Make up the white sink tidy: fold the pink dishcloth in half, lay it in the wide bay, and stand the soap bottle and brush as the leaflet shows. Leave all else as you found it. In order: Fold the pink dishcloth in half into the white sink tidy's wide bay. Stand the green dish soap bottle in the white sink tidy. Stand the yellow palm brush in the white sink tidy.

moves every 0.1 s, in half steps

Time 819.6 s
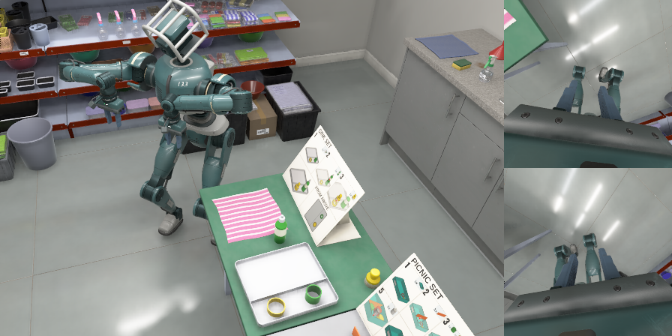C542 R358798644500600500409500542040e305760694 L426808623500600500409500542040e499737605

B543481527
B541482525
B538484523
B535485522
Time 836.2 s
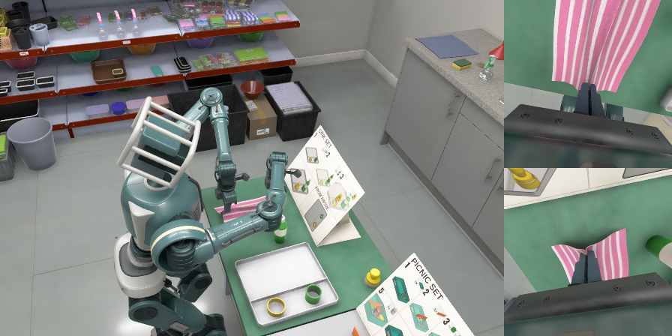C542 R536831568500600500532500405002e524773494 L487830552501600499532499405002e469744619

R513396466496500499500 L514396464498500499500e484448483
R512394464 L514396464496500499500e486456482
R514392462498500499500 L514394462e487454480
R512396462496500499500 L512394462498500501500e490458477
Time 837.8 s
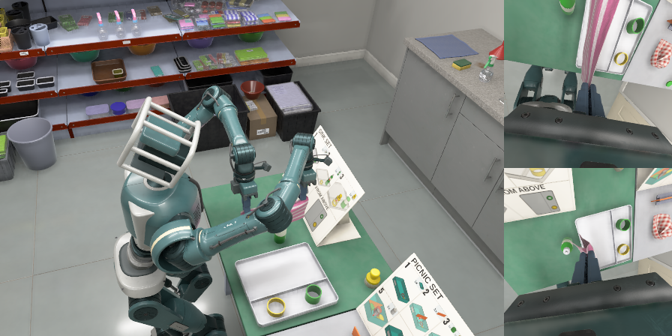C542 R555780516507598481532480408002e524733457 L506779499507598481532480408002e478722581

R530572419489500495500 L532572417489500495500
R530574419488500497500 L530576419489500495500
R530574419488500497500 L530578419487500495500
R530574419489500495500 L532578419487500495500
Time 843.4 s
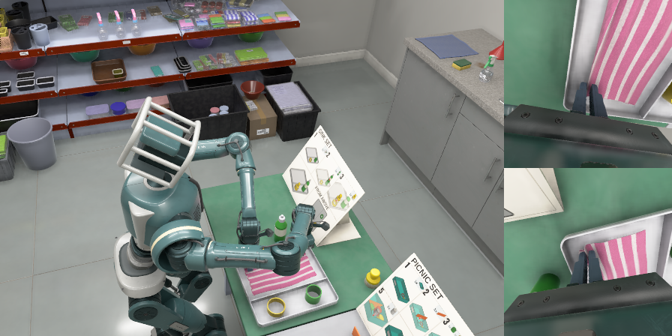C542 R558846510502600494533494406009e534766446 L509845492502600495533494406012e498756562

hold
hold
hold
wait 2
R500498500
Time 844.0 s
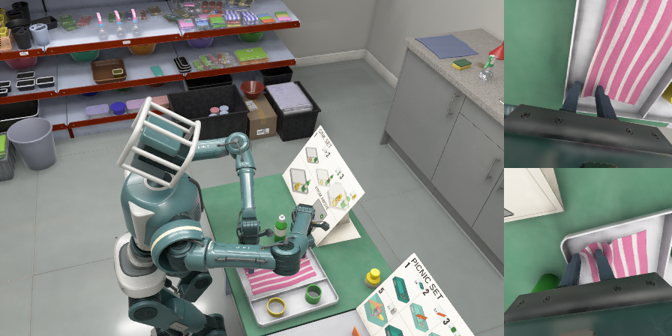C542 R558846510502600495533494406028e534766446 L509845492502600494533494406028e498756562

L499498502
R499492502 L499494502
R499486502 L499486502
R499470502 L499470502
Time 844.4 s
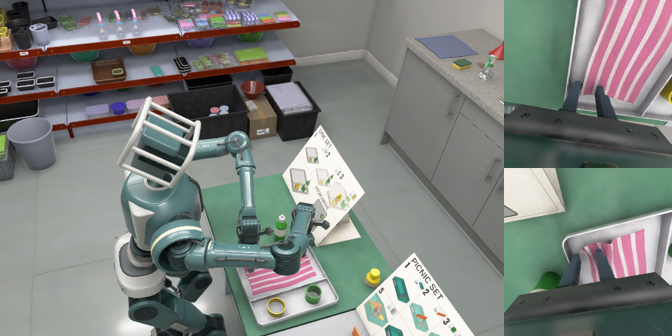C542 R558844510502600494533494406028e534765446 L509843492502600494533494406028e498755562

R499454502e496470499 L499456504
R497442503500498500500 L499452512
R495434505501496498540 L497456526501500498532
R492418506503494497540 L497462551503502497500
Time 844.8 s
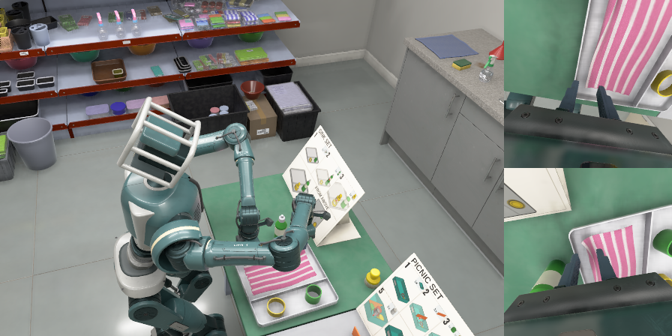C542 R558831511503600495534494406036e533759445 L508834496503600495533494406039e496750567

R487400511505492495540 L493466575503502495500
R484392514505488495533 L492468593503500495500
R481394516506488493500 L492472599506500493500e468462583
R476404519506488493500 L492476601506500493500e462464581
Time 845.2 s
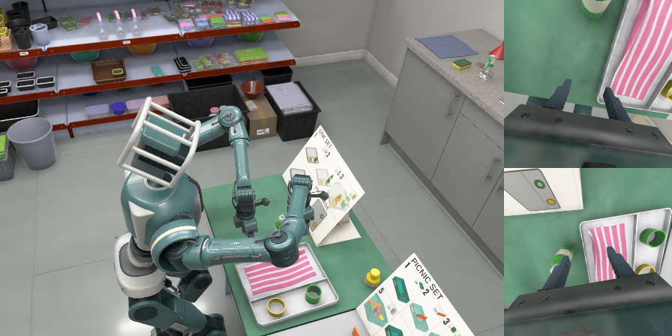C542 R554809514508600500541497409072e530749442 L507827516508600498532495405060e491742583

R466418526506488493500 L490476603506500493500e455468583
R450452541505488495500 L491476603505500495500e448474586
R435484551505488495500 L491474603505502495500e443480584
R437520550506490493500 L492474601505502495500e437484583
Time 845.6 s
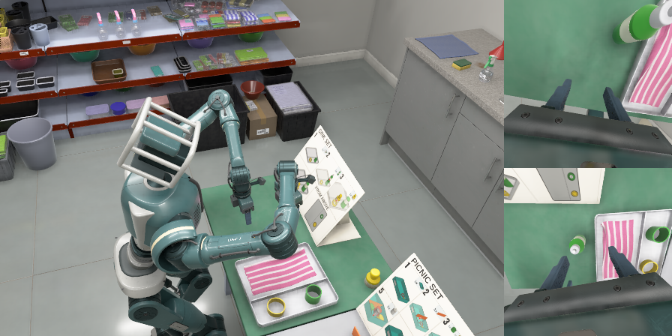C542 R543801523512599505549499413074e528743444 L505822538512599501531497405060e480736601

R448544540506490493500 L492474601506500493500e431490581
R468550527505492497500 L492476601506500493500e425496580
R484540514502494499500 L492476601506500493500e418498578
R494522507502498499500 L492476599506500493500e416506569
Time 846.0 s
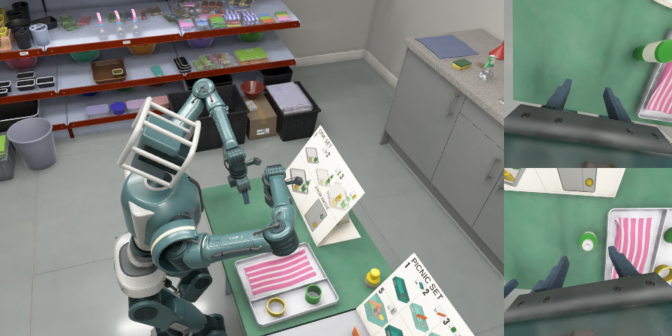C542 R537810528515599509554500416074e529745448 L503816559517598504531499405060e464735618

L493478591503500495500e421514558
L494484569503500497500
R501500498 L497488545
L499494520502500499500
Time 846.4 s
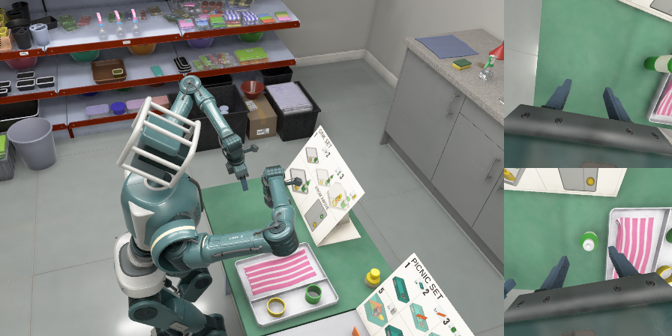C542 R537810528515598510554500416074e530746448 L502813572520598505531499405060e450738628

hold
hold
R503522503
R507546504
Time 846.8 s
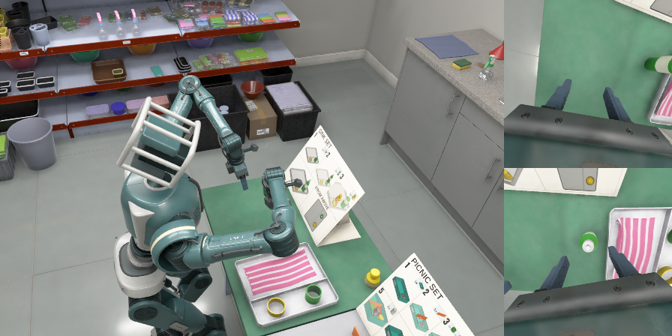C542 R537813528515598509554500416074e530746448 L502813572520598506531500405060e449738628

R509568504e509524513
R511576507
R509572506
R509564504
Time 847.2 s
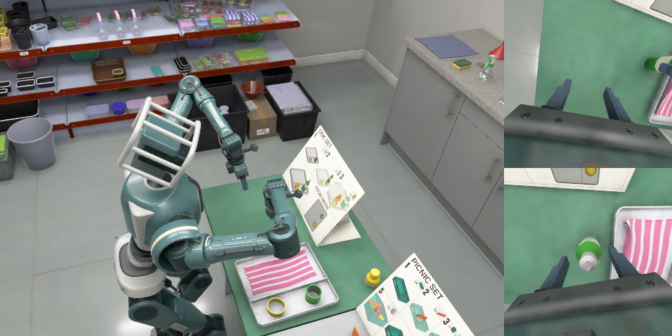C542 R539828529514599509554500416074e532753452 L502813572520598506531500405060e449738628

R507546504
R503530503500500500468
R501514502
hold
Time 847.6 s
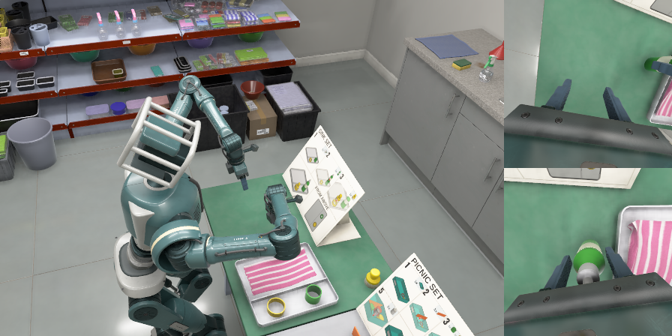C542 R540834530515599509554500416059e533757453 L502813572520598506531500405060e449738628

hold
R500498500
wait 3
R500498500500500500496
hold
R501498498
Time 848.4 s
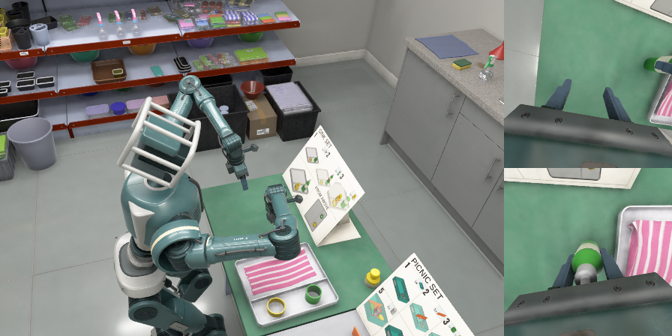C542 R540834530514599509554500416045e533757453 L502813572520598506531500405060e449738628

hold
hold
R500498500
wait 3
R498478499
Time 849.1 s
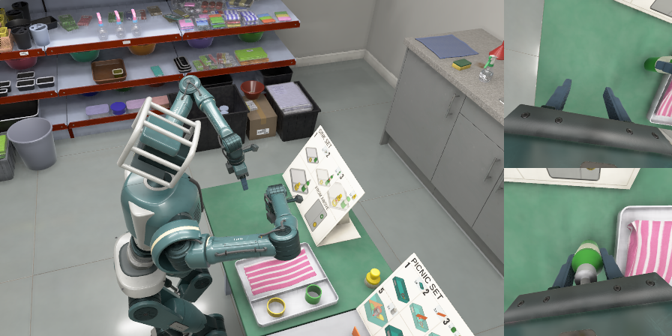C542 R540833530515599509554500416044e533756453 L502813572520598506531500405060e449738628

R499458498
R503440488500504500500
R509434475500506500500
R521446450500510500500
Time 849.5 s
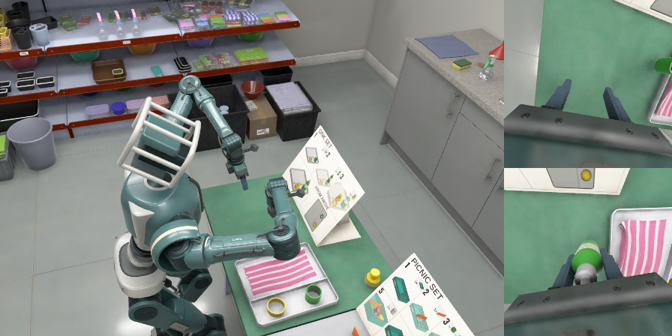C542 R541822527515599509552500414044e532751449 L502813572520598506531500405060e449738628

R530466427500512500500e483482429 L500500500
R536480410500516500500
R538488402500516500500
R541492399500516500500
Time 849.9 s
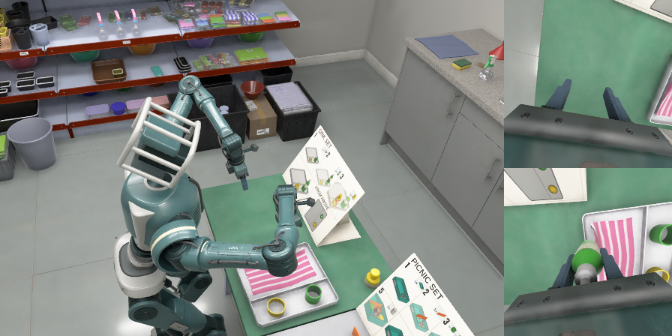C542 R548817509516598508542500409044e528750432 L502813572520598506531499405060e449738628

R541492399500516500500
R541492401498516499500e466508425
R541492401498516499500e464508433
R541492401500516500500e462512434
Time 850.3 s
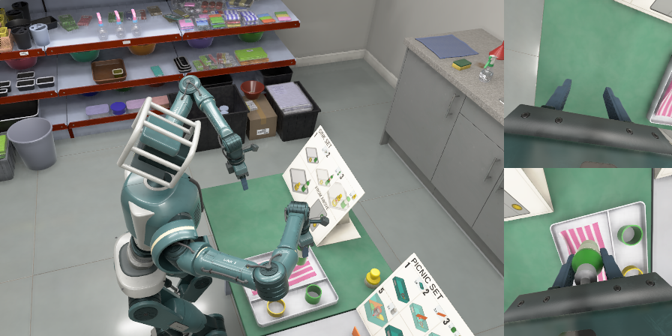C542 R557816488516598506532500405044e521752416 L502813572520598506531499405060e449738628

R541494401500516500500
R537498406498514499500
R534504418498514499500
R524512442500512500500
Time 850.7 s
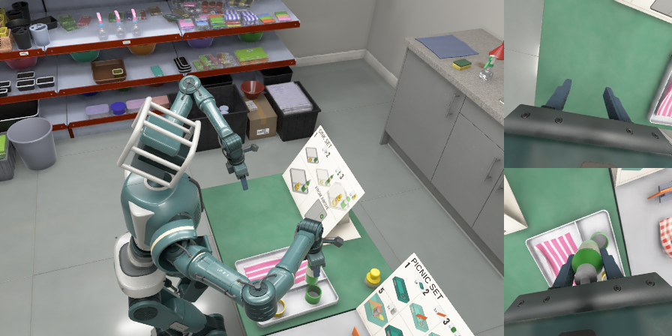C542 R565815469517598504521500402044e513757404 L502813572520598506531500405060e449738628

R513516468500508500500
R505510489
hold
R500500500
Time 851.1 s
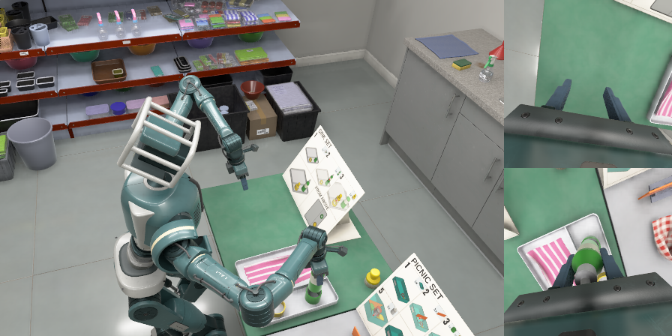C542 R566818464517599503518500402044e512758403 L502813572520598506531500405060e449738628

hold
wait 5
R499506498
R497514497
R497522497500502500500
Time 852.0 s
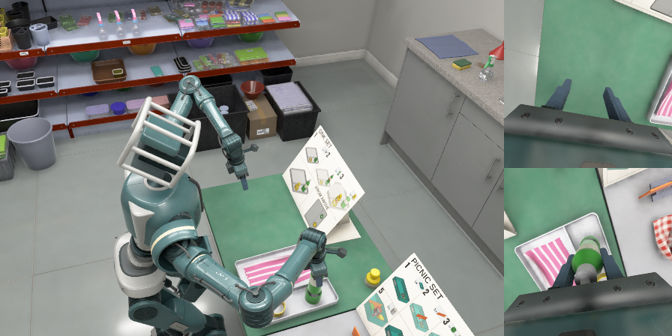C542 R566820464517598503517500402044e512759402 L502813572520598506531500405060e449738628

R499526498
R500524500
R500516500
hold
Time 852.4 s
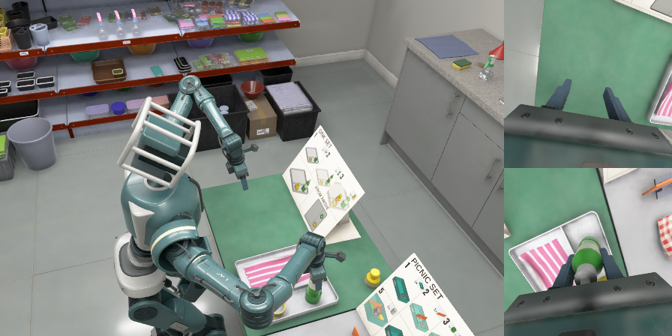C542 R566824464517599503517500401044e512760402 L502813572520598506531500405060e449738628

R500502500
hold
hold
R500512500
R499524502
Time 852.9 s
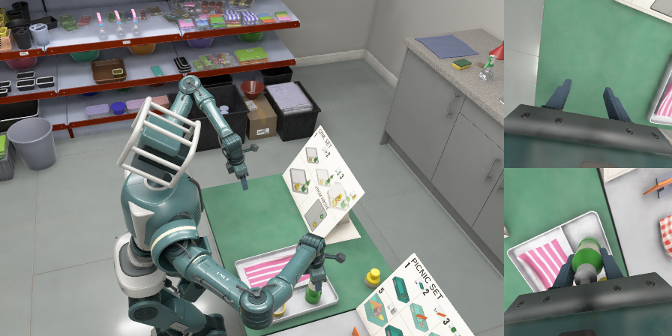C542 R566826464517599503517500401044e512761402 L502813572520598506531500405060e449738628

R500534500e503502503
R500532500
R500522500
R498510499500500500530
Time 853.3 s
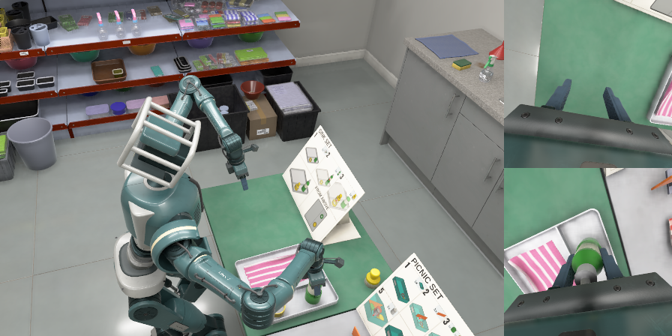C542 R566832464517598503517500401044e513762403 L502813572520598506531500405060e449738628

R500502500
hold
hold
hold
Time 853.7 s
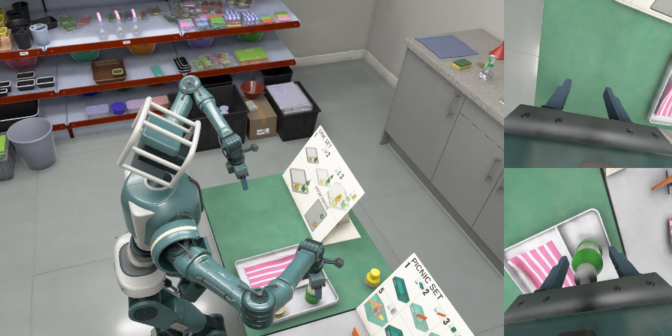C542 R566832464517598503517500401074e513762403 L502813572520598506531500405060e449738628

hold
R498498499
R498490499
R496478499
R490450497
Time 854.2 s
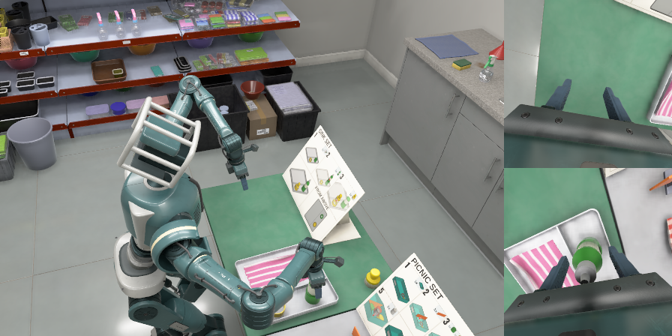C542 R565830464517598503517500401074e513761402 L502813572520598506531500405060e449738628

R486424498
R488410499501500498500
R494416500501500498488
R521444508500502492500
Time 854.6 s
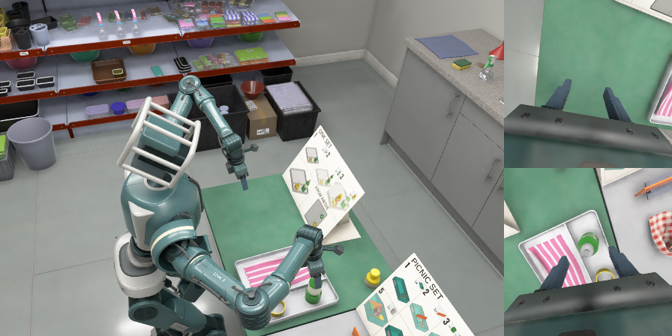C542 R563813463518598503517500401074e510758400 L502813572520598506531500405060e449738628

R553478518502502484500e515482521
R580512527502504478500
R596530529503504474500
R601538531503504472500
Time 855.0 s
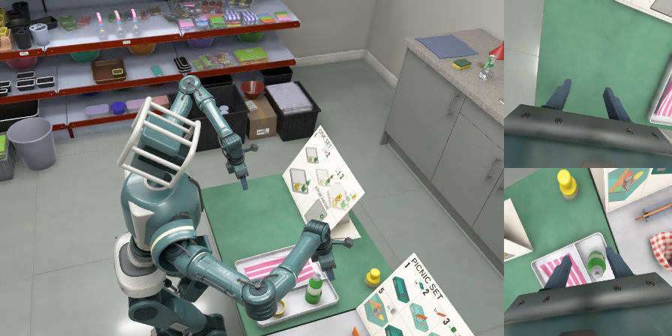C542 R578813468532595504514499401062e515756407 L502813572520598506531500405060e449738628

R603538531506504470500
R603538533506506470500
R601538531504506470500e536516551
R600538530504504470500e535516555
